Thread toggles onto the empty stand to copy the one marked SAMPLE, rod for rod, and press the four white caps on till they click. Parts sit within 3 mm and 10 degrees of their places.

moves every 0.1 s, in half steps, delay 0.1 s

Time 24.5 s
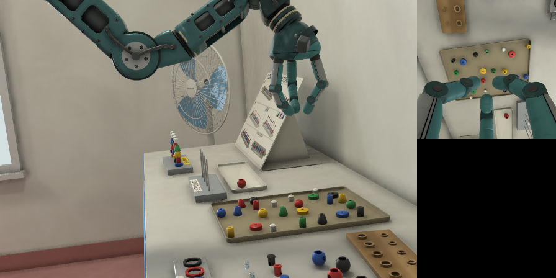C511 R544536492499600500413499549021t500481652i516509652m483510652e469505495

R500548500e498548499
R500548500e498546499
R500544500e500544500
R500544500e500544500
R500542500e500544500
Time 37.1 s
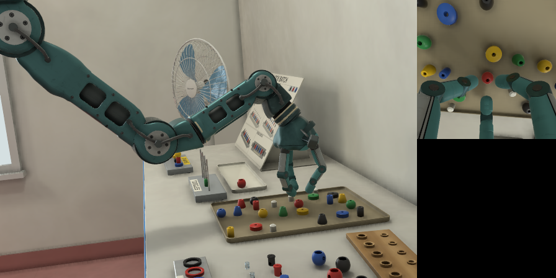C511 R547585523500600500404500527029t500478652i520511652m480511652e470548508

R499530502
R500520500
R500512500
R500506500
hold
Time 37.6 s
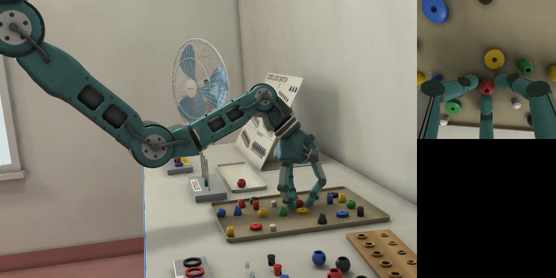C511 R547593523500600500404500527029t500478652i520511652m480511652e469550508

hold
hold
Rt500504500i496498500m504498500
hold
Rt500504500
Rt500504500i496498500m504498500
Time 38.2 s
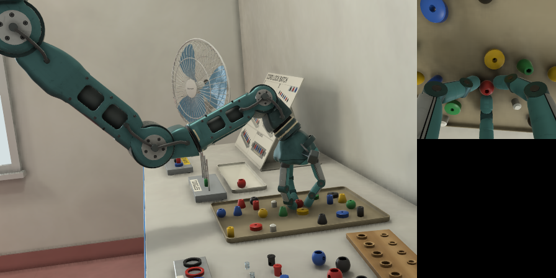C511 R547593523500600500404500527022t500481652i517510652m483510652e469550508

Rt500504500i496498500m504498500
Rt500502500i499499500m504498500
Rt500502499i497499499m502499499
Rt500505497i493496496m506497496
Rt500508496i489494494m510494494
Rt500508496i489493494
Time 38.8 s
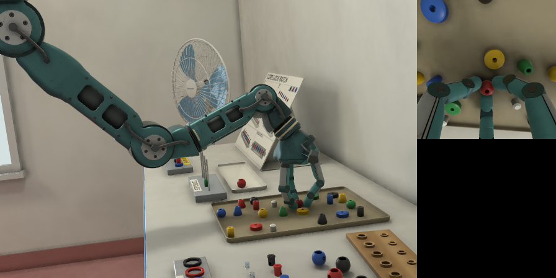C511 R547593523500600500404500527018t500483652i515509653m486508652e469550508

R500494500
R500480500
R494460504
R483442512500498500500
R462436528500492500500
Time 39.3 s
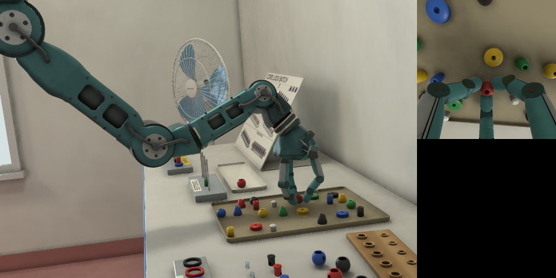C511 R547589523500600500404500527016t500484652i515509652m486508652e469549508

R436440544500486500500
R417450555499482502500
R412456559499482502500
R412458559499480502500
R412458559501478503500
